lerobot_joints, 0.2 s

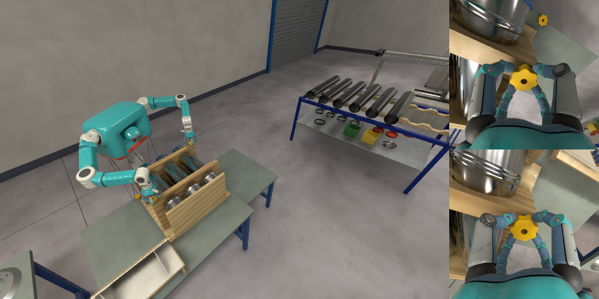R joints 63 59 -56 75 82 -91 167, 538 -387 509, 0 0 -100, -77 -64 0, 41, tips 0 -27 123, 27 0 123, 0 28 123, -28 0 123. L joints 80 48 -78 91 -90 82 -167, 495 194 508, 0 0 -100, -70 71 0, 42, tips 0 28 123, 28 0 123, 0 -27 123, -27 0 123. Torso joints 581. Base. Camera 1233 -872 1464, -29 71 -64, 94 34 -4
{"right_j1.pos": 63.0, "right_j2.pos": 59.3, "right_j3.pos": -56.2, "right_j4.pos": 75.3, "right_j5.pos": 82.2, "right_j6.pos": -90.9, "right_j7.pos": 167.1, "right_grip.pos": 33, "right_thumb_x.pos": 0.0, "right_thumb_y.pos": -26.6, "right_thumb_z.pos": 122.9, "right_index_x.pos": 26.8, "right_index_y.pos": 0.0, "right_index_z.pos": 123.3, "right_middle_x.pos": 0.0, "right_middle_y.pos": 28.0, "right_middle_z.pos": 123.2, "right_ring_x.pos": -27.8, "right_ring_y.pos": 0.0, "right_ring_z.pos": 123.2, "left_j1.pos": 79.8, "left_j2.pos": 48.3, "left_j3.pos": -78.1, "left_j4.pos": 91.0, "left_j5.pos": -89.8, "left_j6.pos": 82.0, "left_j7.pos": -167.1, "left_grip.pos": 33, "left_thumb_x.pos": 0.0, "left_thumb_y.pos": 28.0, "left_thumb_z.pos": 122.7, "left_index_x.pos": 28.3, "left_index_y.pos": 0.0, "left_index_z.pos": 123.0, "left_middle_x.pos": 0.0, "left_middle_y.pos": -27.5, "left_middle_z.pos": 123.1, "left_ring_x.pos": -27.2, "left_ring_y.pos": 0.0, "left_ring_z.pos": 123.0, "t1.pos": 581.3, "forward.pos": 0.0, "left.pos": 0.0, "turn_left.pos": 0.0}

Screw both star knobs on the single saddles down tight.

{"right_j1.pos": 63.1, "right_j2.pos": 59.3, "right_j3.pos": -56.1, "right_j4.pos": 75.1, "right_j5.pos": 82.2, "right_j6.pos": -91.0, "right_j7.pos": 167.0, "right_grip.pos": 36, "right_thumb_x.pos": 0.0, "right_thumb_y.pos": -29.6, "right_thumb_z.pos": 122.9, "right_index_x.pos": 29.8, "right_index_y.pos": 0.0, "right_index_z.pos": 123.3, "right_middle_x.pos": 0.0, "right_middle_y.pos": 31.0, "right_middle_z.pos": 123.2, "right_ring_x.pos": -30.8, "right_ring_y.pos": 0.0, "right_ring_z.pos": 123.2, "left_j1.pos": 79.9, "left_j2.pos": 48.3, "left_j3.pos": -78.1, "left_j4.pos": 90.8, "left_j5.pos": -89.7, "left_j6.pos": 82.1, "left_j7.pos": -167.1, "left_grip.pos": 37, "left_thumb_x.pos": 0.0, "left_thumb_y.pos": 31.0, "left_thumb_z.pos": 122.7, "left_index_x.pos": 31.3, "left_index_y.pos": 0.0, "left_index_z.pos": 123.0, "left_middle_x.pos": 0.0, "left_middle_y.pos": -30.4, "left_middle_z.pos": 123.1, "left_ring_x.pos": -30.2, "left_ring_y.pos": 0.0, "left_ring_z.pos": 123.0, "t1.pos": 581.3, "forward.pos": -0.2, "left.pos": 0.0, "turn_left.pos": 0.0}
